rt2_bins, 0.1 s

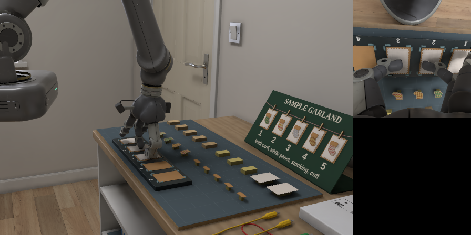R 409 92 29, -10 5 -99, -28 96 8, 40, tips 0 -32 157, 30 123 159, 0 31 161, -30 125 157. Base. Camera 334 -977 427, 15 95 -26, 99 -15 2

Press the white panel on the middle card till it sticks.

0 128 128 128 128 128 128 184 128 128 128 128 128 128 128 128 128 128 128 128 128 128 128
